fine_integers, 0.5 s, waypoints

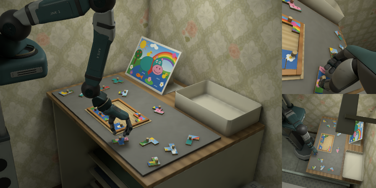R 385 -200 56, -1 -2 -100, 85 -53 0, 27, tips 15 26 124, 21 68 125, 4 68 125. Camera -152 -1271 850, 46 77 -45, 86 -50 2
38508,-19983,5612,27401,15194,-324,2684,1522,2592,12446,2102,6778,12520,361,6774,12505

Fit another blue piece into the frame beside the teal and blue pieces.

38400,-20535,4972,27358,15191,-403,1662,1522,3192,12446,2102,6378,12520,361,6274,12505
